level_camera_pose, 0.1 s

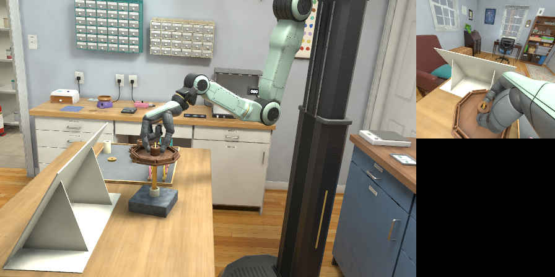R -144 392 1071, 2 88 -47, -100 0 -4, 12, tips 20 34 148, 21 78 150, 8 54 76, -13 52 67. Base. Camera 601, 2 31 95, 100 -6 0
R464598518502588453400500496012t500500500i500500500m500500500r500500500 B500500500

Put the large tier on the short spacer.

R464607518502588453400500495000t501512497i502488497
